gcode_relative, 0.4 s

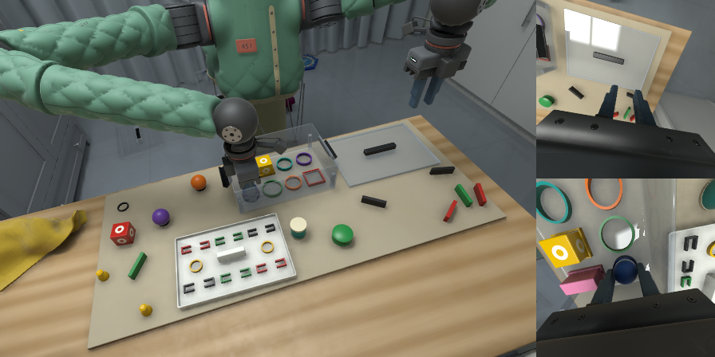R 654 -126 40, 0 0 -100, 100 8 0, 38. L 613 301 182, 0 -1 -100, -8 100 -1, 28. Camera 1120 -127 587, -66 7 -74, 19 98 -8

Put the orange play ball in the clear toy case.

T1 G91 G1 X0.1 Y0.7 Z14.0 A-0.2 B0.0 C0.0 S53.3
